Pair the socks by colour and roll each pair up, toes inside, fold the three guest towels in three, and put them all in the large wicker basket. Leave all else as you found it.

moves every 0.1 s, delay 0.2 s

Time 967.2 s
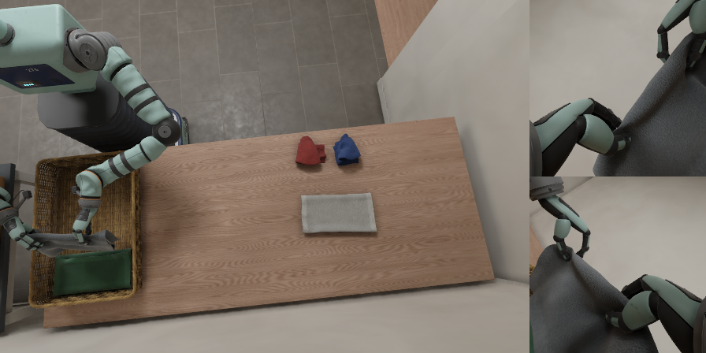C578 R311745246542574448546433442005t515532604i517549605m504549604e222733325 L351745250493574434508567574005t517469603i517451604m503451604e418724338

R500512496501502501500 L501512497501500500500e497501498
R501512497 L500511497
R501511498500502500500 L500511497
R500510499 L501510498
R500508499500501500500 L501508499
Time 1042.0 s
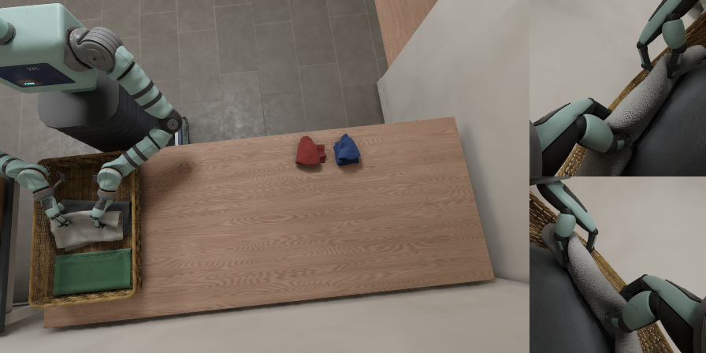C578 R310776267521585452535447423004t514531604i518548605m504549604e225748338 L343777266484585449525553581004t515467603i517451605m503450604e410750358

hold
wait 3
R500498498 L501499498
R500498495 L501498495
R500498492 L500497492
R501497489501499500500 L501497490
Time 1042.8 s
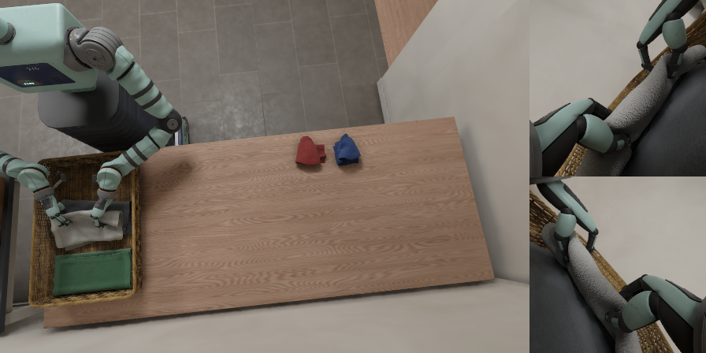C578 R310776266521585452535447423004t514531604i518548605m504549604e225747338 L343777266485585449525553581004t515467603i517451605m503450604e410750357

R501496488 L501496489501501499500
R500496488 L501495489
R501495488501500500500 L501495489501500500500
R501494488 L501495489501500500500
R501493488501499500500 L501494489501501500500
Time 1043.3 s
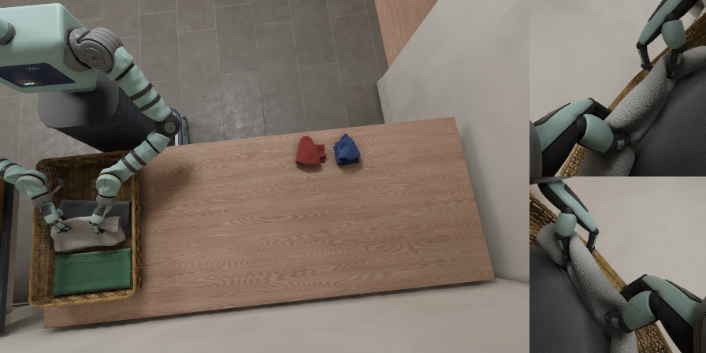C578 R310775259522586453536448422004t514532604i518548605m504549604e227744333 L344776259485586451526552581004t515467603i517451605m503450604e409747352

R501492488501499501500 L501493489501501500500
R501490488501499501500 L501490489501501499500
R501489488501499501500e503486486 L502490489502501499500
R501488489502500501500e503485486 L501489489
R501487490502500501500e503486487 L501488490501500499500
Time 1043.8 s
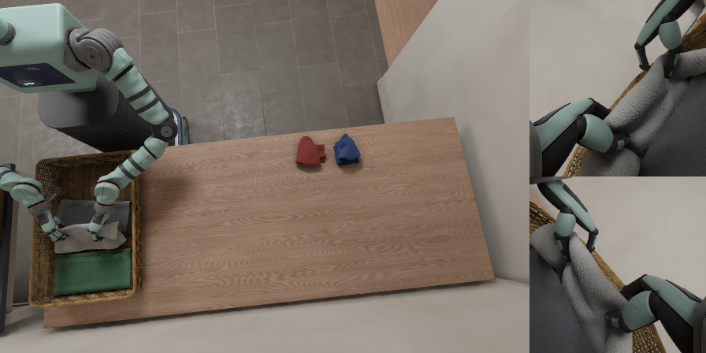C578 R311772252522587455537450422004t514531604i518548605m504549604e229739327 L344773253484587453528550582004t515467603i517451605m503450604e409741345

R501484490502500501500 L501486491502500499500
R501482490502500501500 L501484491502500499500e501482485
R501480491502500501500 L501483492502500499500
R501479492502500501500 L500482493503500499500
R500479494502500501500 L500480495503500499500
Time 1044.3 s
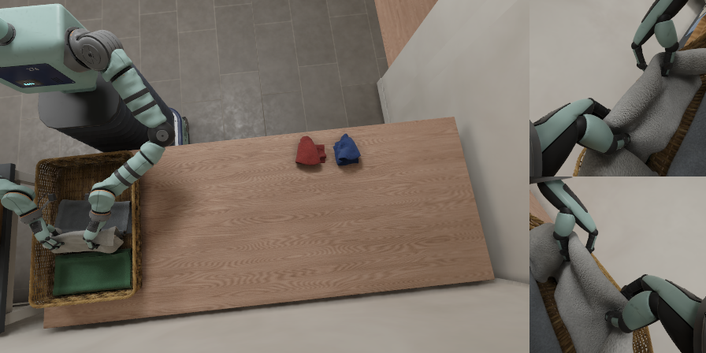C578 R312764246520589459538454420004t514531604i518548605m504549604e230731320 L345767247486589456528546584004t515467603i517451605m503450604e409733339

R500478496502500501500 L500479497502500499500
R501477497503499501500 L500478497502500499500
R501475497503499501500 L500477497503500499500
R500474497502500501500e502479490 L500476498503500499500
R500474498502500501500 L500476499502500499500
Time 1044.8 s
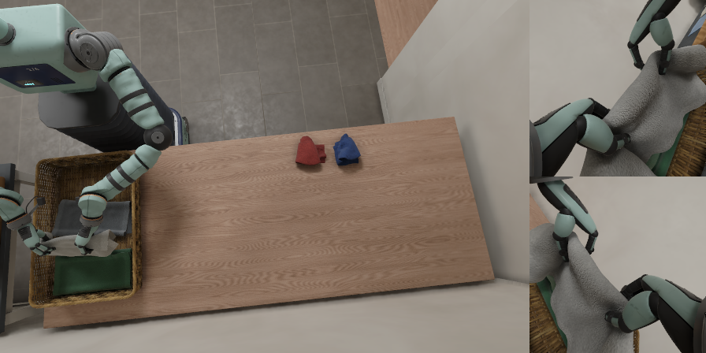C578 R312753242518591463540459418004t514531604i518548605m504548604e231722315 L345756243487591461529541586004t515467603i517451605m503450604e410724333

R500478499502500501500 L500479500502500499500
R500484500502500501500 L500484501
R500491501 L500491501501500500500
L500496501
hold
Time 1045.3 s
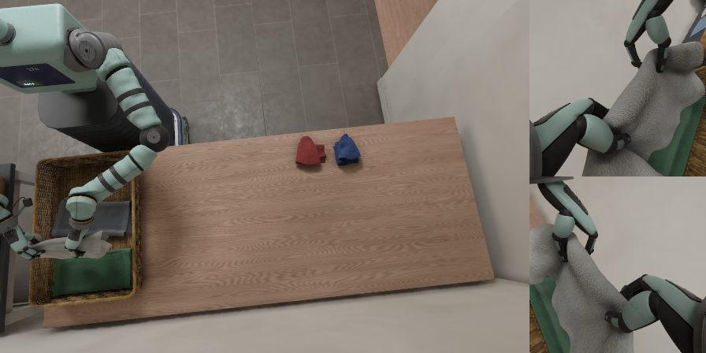C578 R312742241517593467540463416004t514531604i518548605m504548604e231714312 L345746243488593464530538588004t515467603i517451605m503450604e411718331

hold
hold
hold
hold
hold
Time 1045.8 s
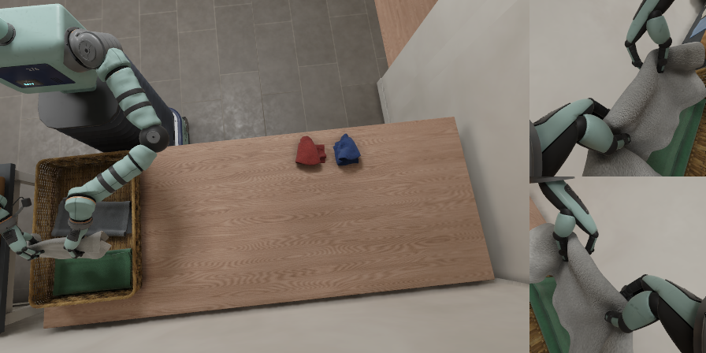C578 R312742241517593467540463416004t514531604i518548605m504548604e231714312 L345746243488593465529537588004t515467603i517451605m503450604e411718331

hold
hold
R500494500499500500500 L500494499499500500500
R500489497497500499500 L500490497497499501500
R500485493495500498500 L501485494495499502500
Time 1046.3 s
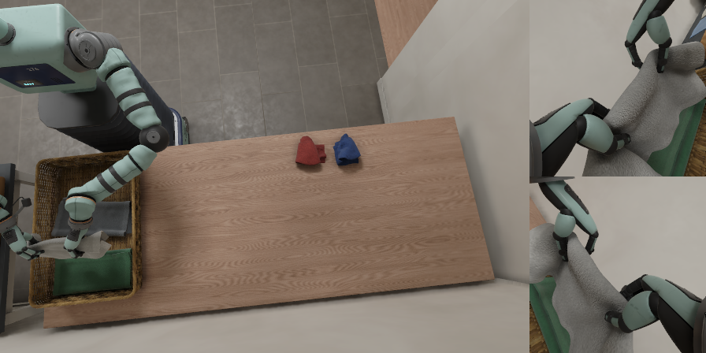C578 R312742241517593466540462417004t514531604i518548605m504548604e231714312 L345745242488593464529538588004t515467603i517451605m503450604e411717331

R501482491494500498500 L501482491494499502500
R501481489494501497500 L501482489493498502500
R501483487494501497500 L501484487493498502500
R501485486493500497500 L501485486493498502500e494497496
R501486484492500496500 L502486484492498502500
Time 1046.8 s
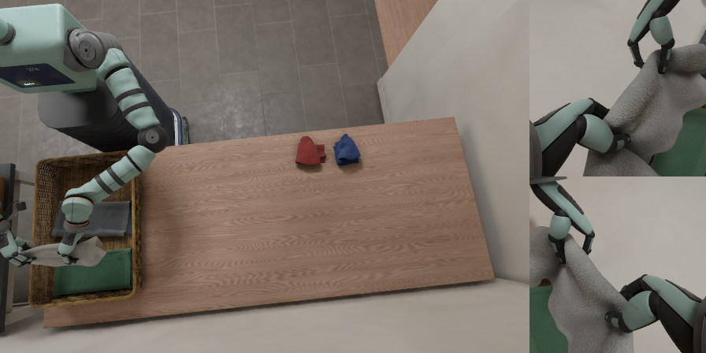C578 R313733234520588457538452421004t514532604i518548605m504549604e232713311 L346737236486588454525548584004t515467603i517451605m503450604e409717330

R501486483491501496500 L502487483491499503500
R501487481491501496500 L502488481491499503500
R502488478491502496500 L502489479490498502500
R502489478491502496500 L502490478490498502500
R501492482492501497500 L502493481492499502500
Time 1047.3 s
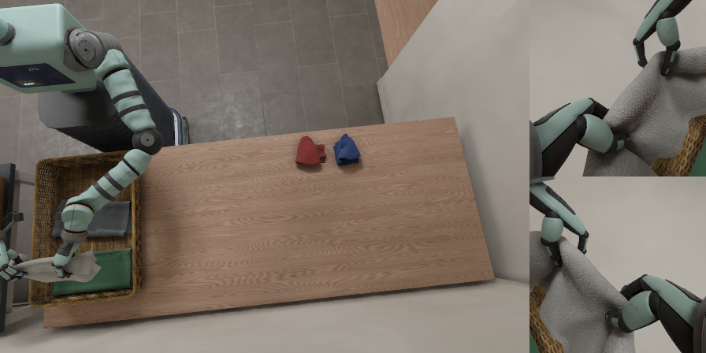C578 R314726223526578443532438429004t514532603i518548605m504549604e237714310 L347731224484578440521562575004t515467603i517451605m503449604e404718327

R501494487494501498500 L501495487494500502500
R501496494 L501496495496500501500
L500497500
R500498502499500500500
hold
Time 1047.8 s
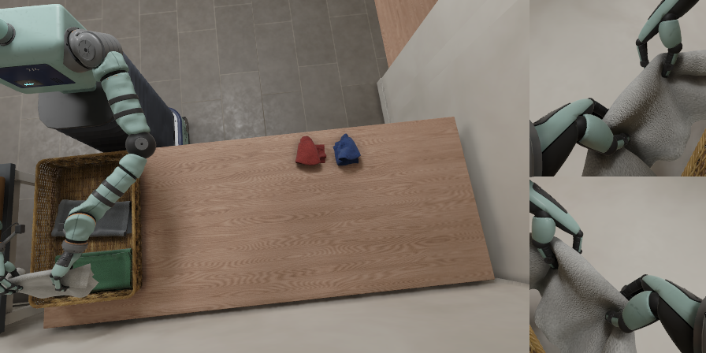C578 R315724216527572437529431434004t514532603i518549605m504549604e242716310 L347729218482572433519569570004t515466603i517450605m503449605e399719326

hold
hold
hold
B500502500
B500507500
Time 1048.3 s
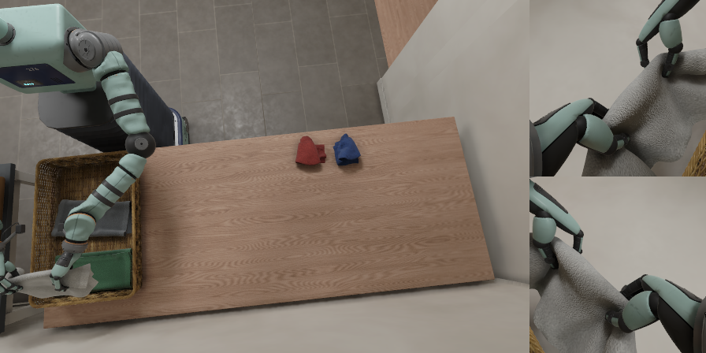C578 R315724216527572436529431434004t514532603i518549605m504549604e242716310 L347729218483572433518569570004t515466603i517450605m503449605e399719326

B500512500
B500517500
B500522500
B500527500
B500531500
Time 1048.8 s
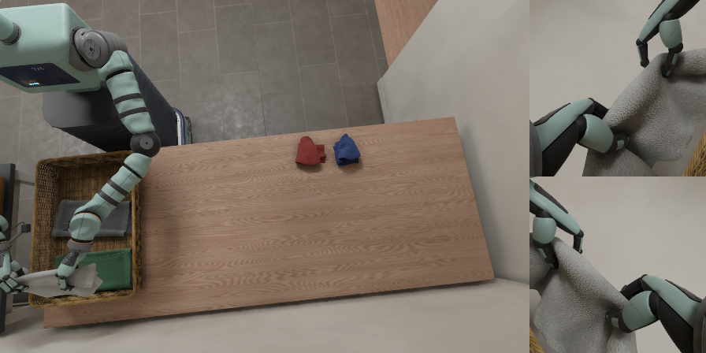C578 R322724217528572436529431434004t514532603i518549605m504549604e249716310 L355729218483572433519569570004t515466603i517450605m503449605e407719327

B500535500
B500539501
R501498502 B500544501
B500548500
B499551500
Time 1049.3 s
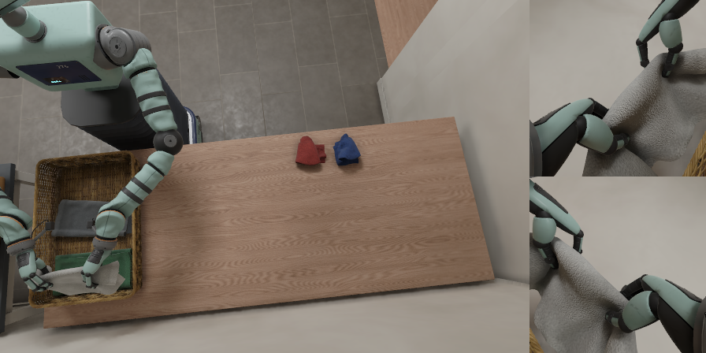C578 R342724219528572436529431434004t514532603i518549605m504549604e270716312 L375729220483572433518569570004t515466603i517450605m503449605e427719329

B499554500
B500558500
B500561501
B500563501
B500566500
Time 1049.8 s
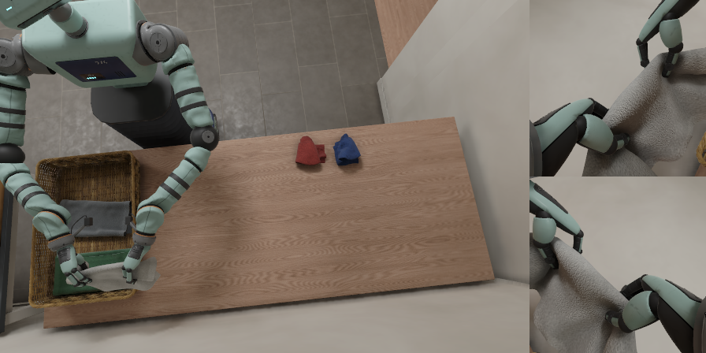C578 R373724222528572436529431434004t514532603i518549605m504549604e301716316 L406729224483572433518569570004t515466603i517450605m503449605e458719332

B500568500
B500569501
B500570501
B499572500
B499573500
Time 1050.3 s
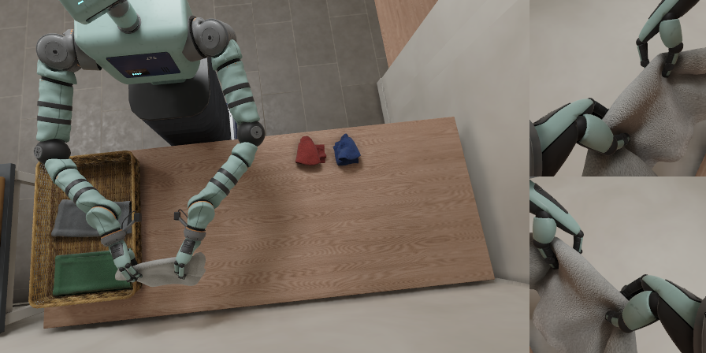C578 R412724226528572436529431434004t514532603i518549605m504549604e339716319 L445729228483572433518569570004t515466603i517450605m503449605e496719336

B500573501
B500573501
B500572500
B500572500
B500571501
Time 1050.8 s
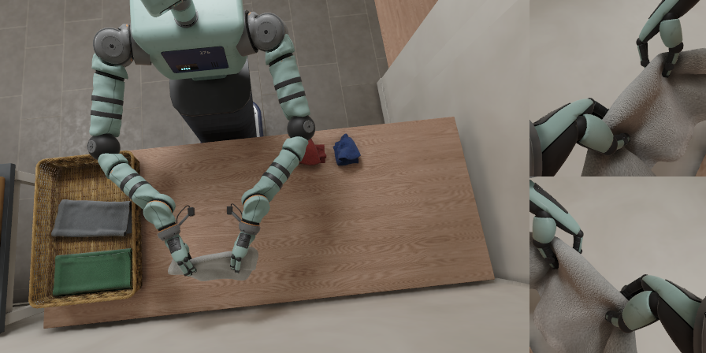C578 R453724230528572437530431434004t514532603i518549605m504549604e379716324 L486729232483572433518569570004t515466603i517450605m503449605e537719341

B499570501
B499569500
B500566500
B500563501
B500561501
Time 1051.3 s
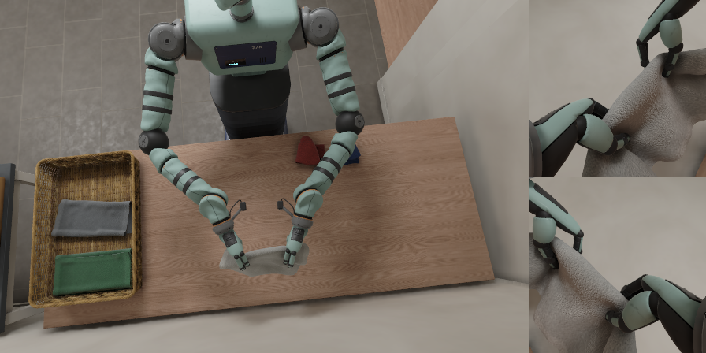C578 R492724235528572436530431434004t514532603i518549605m504549604e418716328 L525729237483572433518570570004t515466603i517450605m503449605e575719345

B500559500
B500556500
B500552500
B500549500
B500545500
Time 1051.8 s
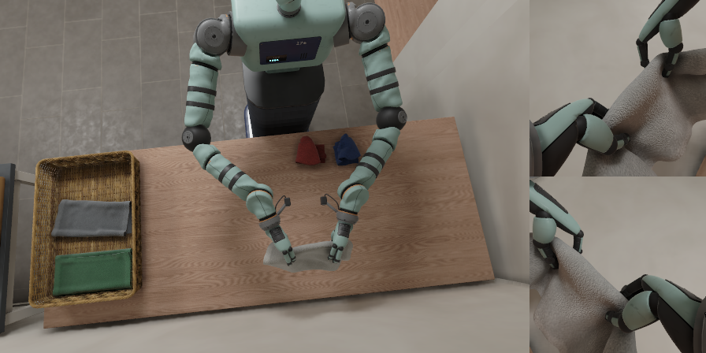C578 R525724238528572437530431434004t514532603i518549605m504549604e450716331 L557729240483572433518570570004t515466603i517450605m503449605e607719349

B500541500
B500537501
B500532501
B500528500
B499523500
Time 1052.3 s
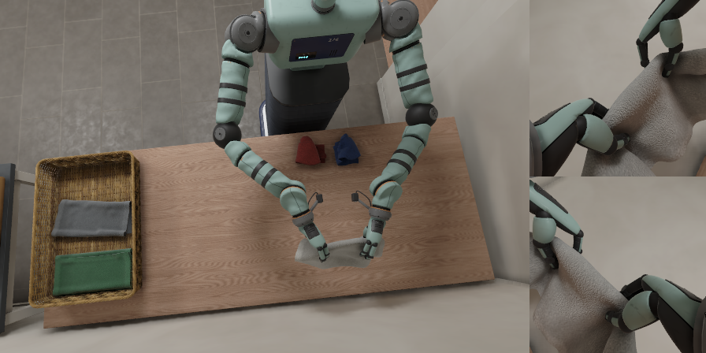C578 R547724240528572437530431434004t514532603i518549605m504549604e472716333 L580729242483572433518570570004t515466603i517450605m503449605e629719351

B499518500
B500514500
B501509500
hold
hold
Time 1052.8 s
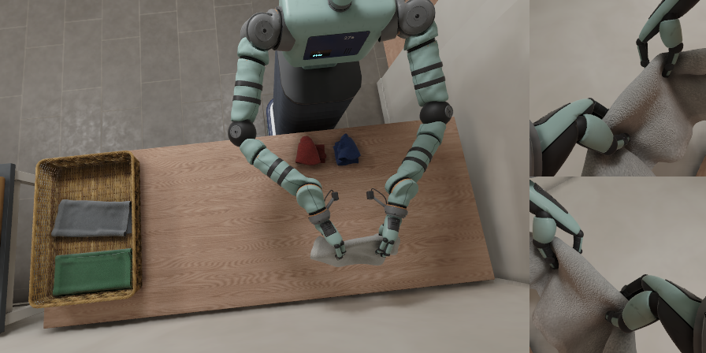C578 R556724242528572437530431434004t514532603i518549605m504549604e482716335 L589729244483572433518570570004t515466603i517450605m503449605e639719352

hold
hold
hold
hold
hold
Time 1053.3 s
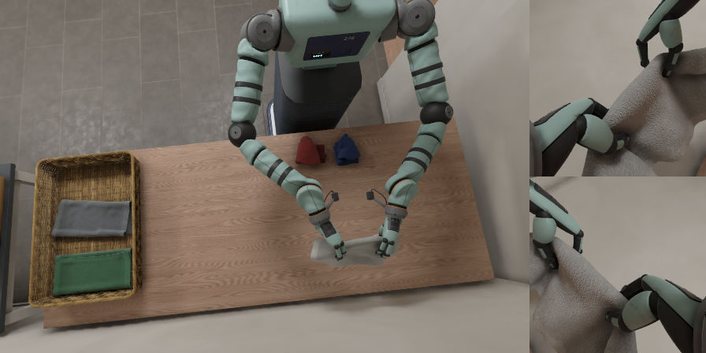C578 R555724241528572437530431434004t514532603i518549605m504549604e482716335 L588729243483572433518569570004t515466603i517450605m503449605e639719352

hold
hold
hold
hold
hold
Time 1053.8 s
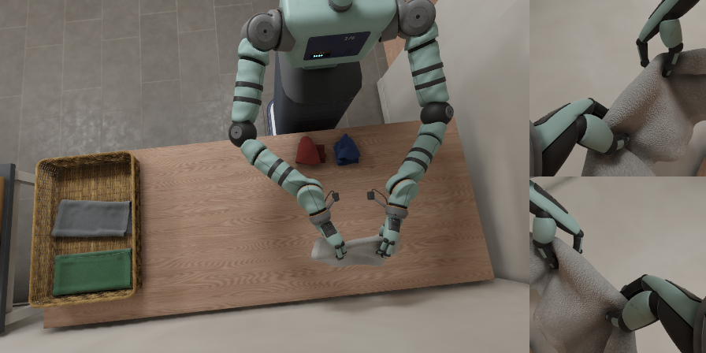C578 R556724241528572437530431434004t514532603i518549605m504549604e482716335 L588729243483572433518569570004t515466603i517450605m503449605e639719352

hold
hold
hold
hold
hold
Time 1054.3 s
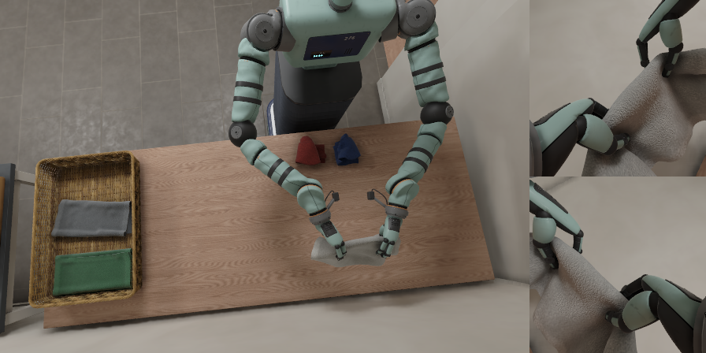C578 R556724241528572437530431434004t514532603i518549605m504549604e482716335 L588729243483572433518569570004t515466603i517450605m503449605e639719352

hold
hold
hold
hold
hold
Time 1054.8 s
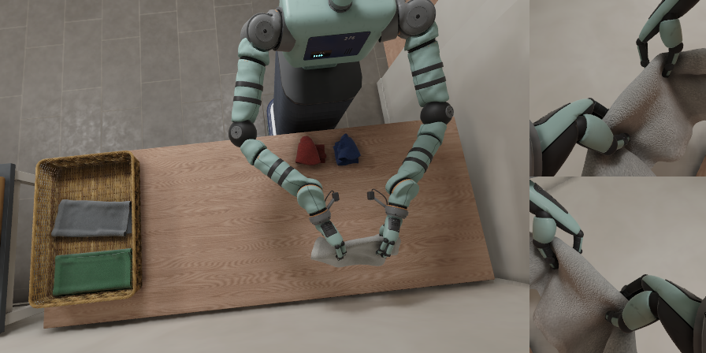C578 R556724241528572437530431434004t514532603i518549605m504549604e482716335 L588729243483572433518569570004t515466603i517450605m503449605e639719352

R500505498 L500505498
R500512494499500500500 L501512494499500500500
R501519490499500499500 L501520490
R501524488498500499500 L501525488498500501500
R501526489498500499500 L501526489
R501525491 L501525491499500500500
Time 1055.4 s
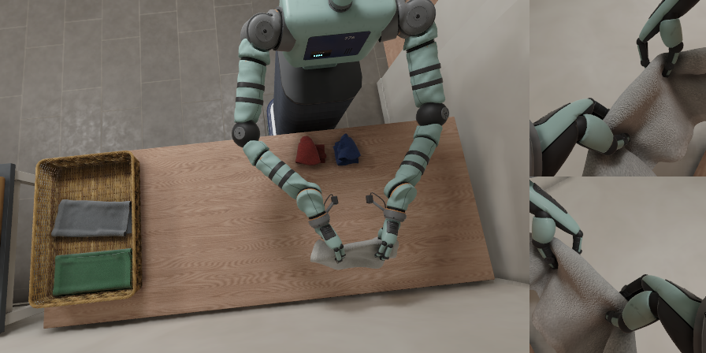C578 R556731237529571436529430435004t514532603i518549605m504549604e487720335 L589736239483571432518570569004t515466603i517450605m503449605e632722351

R500523494499501499500 L501523494
R500523496 L501522496499499500500
R500521498 L501521499
R499520501 L500521501
R499519504499501500500 L500520503
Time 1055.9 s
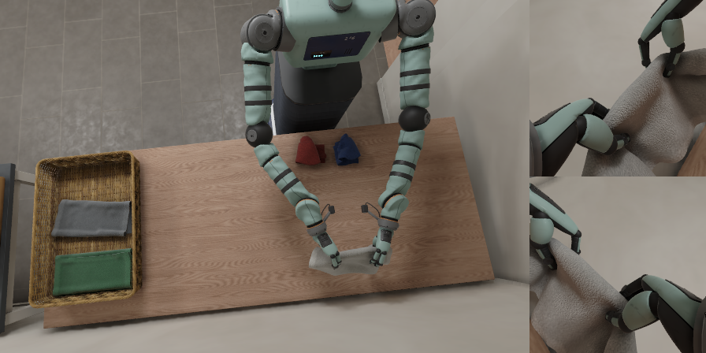C578 R557746232529570435528428436004t514532603i518549605m504549604e497727338 L590751234482570430517572568004t515466603i517450605m503449605e619726351

R499518505 L499519506
R499517506500501500500 L499517508500499500500
R500516507 L500515509
R499516508500501500500 L500514509500499500500
R499514509 L500513509500498500500
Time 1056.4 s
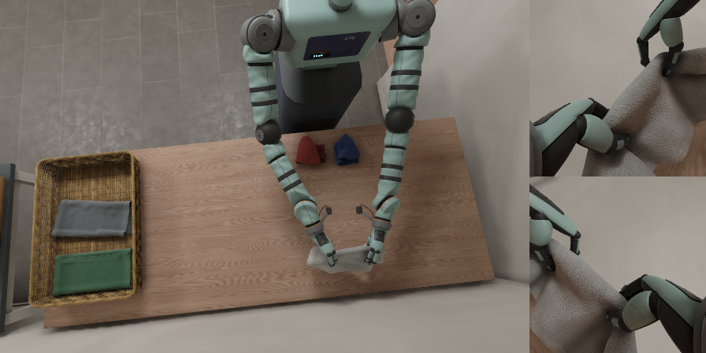C578 R556757234529569434527428436004t514532603i518549605m504549604e504733342 L589763235483570430516572568004t515466603i517450605m503449605e610726350

R499513510500501501500 L499511511
R498511511501502501500 L500510512501499499500
R498510513 L500509513502499499500
R498510514502501501500 L499508514
R499510513 L499508514502500500500
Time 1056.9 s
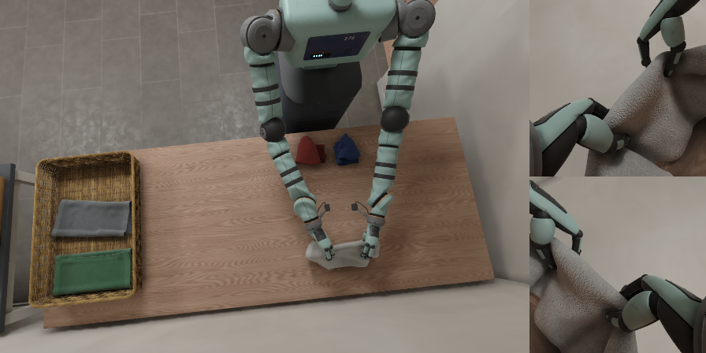C578 R556767238527570434526429435004t514532603i518549605m504549604e506740347 L589771239485571431515571569004t515466603i517450605m503449605e610733355

R498510513502500500500 L499508513502500500500
R498510514502500500500 L499508513502499500500
R499509514502501501500 L498508514502499499500
R499509515502501501500 L499507515502500499500
R498509515502501501500e491507506 L499506515502500500500
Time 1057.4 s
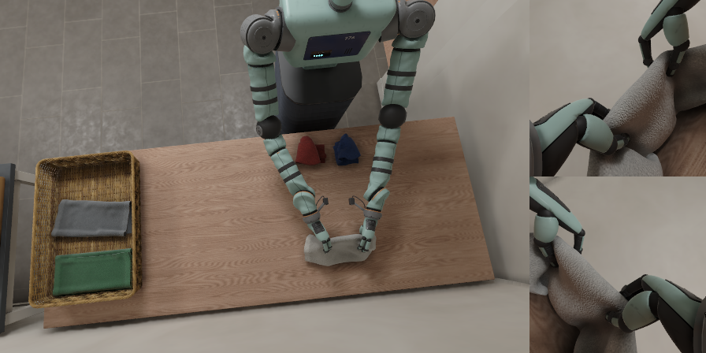C578 R555774245525573437527432432004t514532603i518549605m504549604e502746352 L588777246486574434515568572004t515466603i517450605m503449605e613743362

R498508515502501501500 L499506515502499500500
R498508515502500501500 L499506514502499500500
R498508515502500501500 L498505515502500499500
R499508516502501500500 L499505515502499499500
R499507517502501500500 L499505515502499500500
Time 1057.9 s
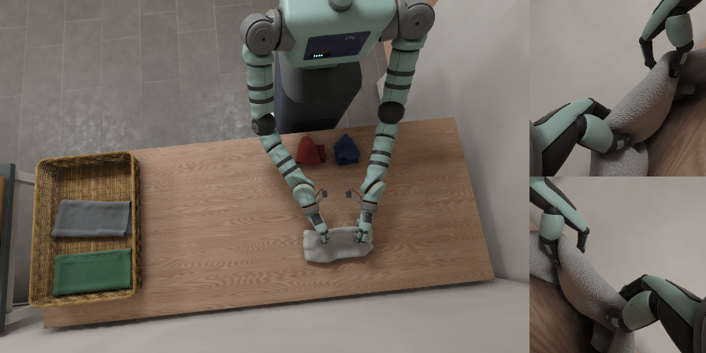C578 R554780253523576439527435429004t514532603i518549605m504549604e497751357 L587782253488576437514565575004t515467603i517450605m503449604e616750369

R499506516502501501500 L498504515502500500500e506507509
R498506515503500501500 L499504514502499499500e506506508
R499506515503500501500 L499504514503499499500e504506508
R499505515502501501500 L498503514503499500500e503505508
R498505514503501501500 L498502513503499500500e502505508
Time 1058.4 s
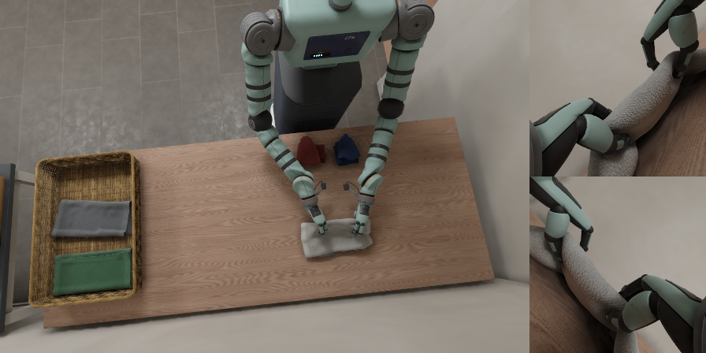C578 R554784261521579442527439426004t514532603i518548605m504549604e493755362 L587785261490579440514561578004t515467603i517451605m503449604e619755375

R499505514503501501500 L499503513503499499500
R499505514503501501500 L499503512503499500500
R499503513503501501500 L499503511503499500500
R499504512503501501500 L499503511503499499500
R499503510503501501500 L499503509503499499500
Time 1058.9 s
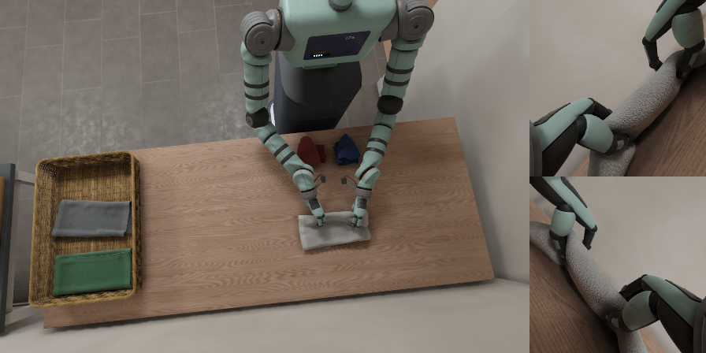C578 R553788269518582446526443422004t514532603i518548605m504549604e491758367 L586788268491583444512556582004t515467603i517451605m503449604e619758380

R500501507 L499502506
R500500504501500500500 L499501504501500500500
R500499501501500500500
hold
hold
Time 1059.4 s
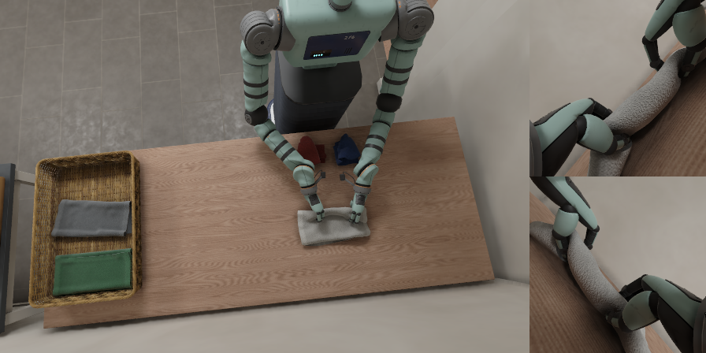C578 R553790272517585449526447420004t514531604i518548605m504549604e490759369 L585789271493584447512554584005t515467603i517451605m503449604e619759382

R500498501501500501500 L500499501501500500500
Rt501512496i499492497 L500499501502500500500m501505499
R500498502502500501500t500510497i499493498m500497500 L500498502503500500500t500488495
R500498502503500501500t500509497i499494498m499498500 L500498503504500500500t500488496i500509497
R500498502504500501500t500506498i499496499m499499500 L500498503504500499500t499492497i500506498m500503499
